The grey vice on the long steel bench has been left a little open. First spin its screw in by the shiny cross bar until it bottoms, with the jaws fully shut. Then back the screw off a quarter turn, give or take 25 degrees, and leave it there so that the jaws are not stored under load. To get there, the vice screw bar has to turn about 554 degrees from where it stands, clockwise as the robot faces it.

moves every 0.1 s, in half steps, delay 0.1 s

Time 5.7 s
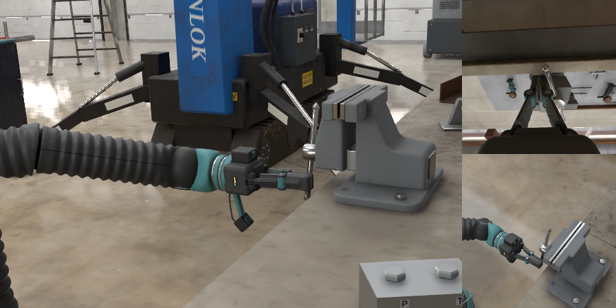C516 R526580494588499452548499588000e386563491

R544482578
R536466566
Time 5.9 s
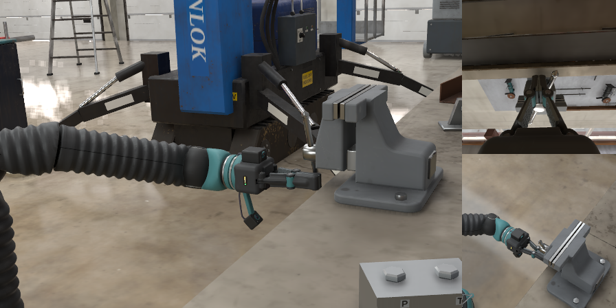C516 R531581502587499451549499587000e392563494

R521460540
R511466522
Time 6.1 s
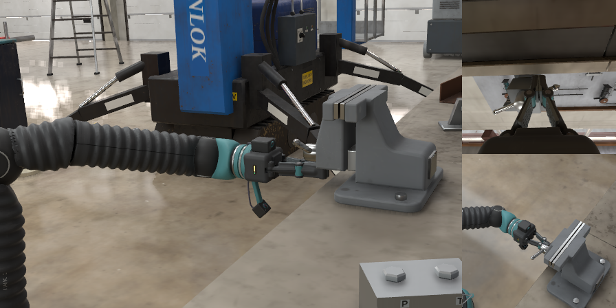C516 R535577509588500452548499588000e397563496

R507474508
R503478503
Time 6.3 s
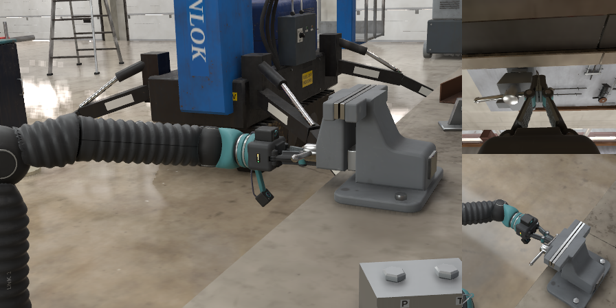C516 R536574512588500452548500588000e399564497

R501488502
hold
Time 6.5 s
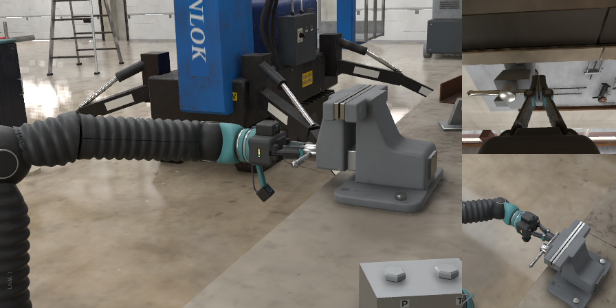C516 R536572512588501452548500588000e399564497

hold
R497504497
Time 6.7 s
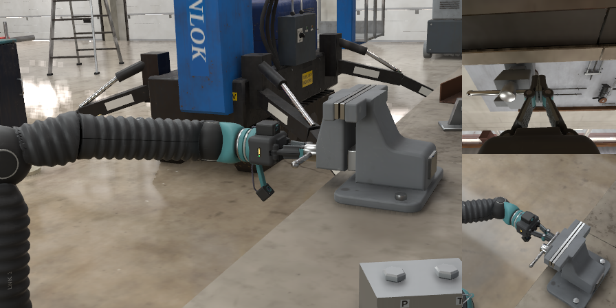C516 R536572512588501452548500588000e399564497

R494522487
R483548468
